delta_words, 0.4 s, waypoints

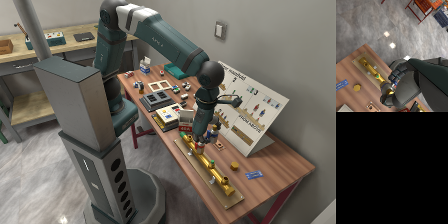R 151 500 502, 51 80 32, -68 60 -42, 42, tips 15 17 124, 21 74 126, 4 75 125. Base. Camera 721, 0 62 78, 100 1 0

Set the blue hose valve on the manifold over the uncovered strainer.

R right 8 down 72 near 16 cw 1 close 15t501508500i499493499m500495499 B500500500
